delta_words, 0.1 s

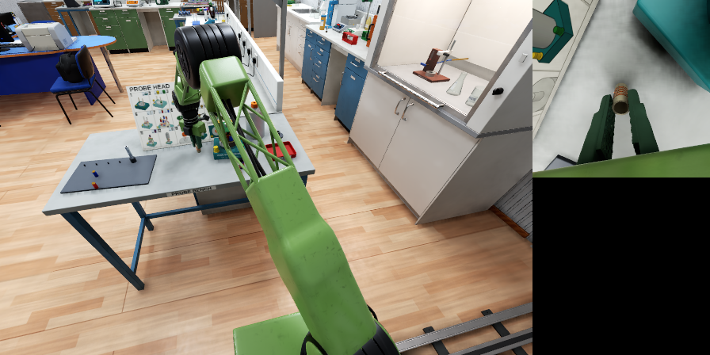R -332 650 898, 0 100 0, 90 0 -44, 18. Base. Camera 679, 0 69 73, 100 0 0

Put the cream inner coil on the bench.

R down 2 tipaway 0 close 4 B500500500
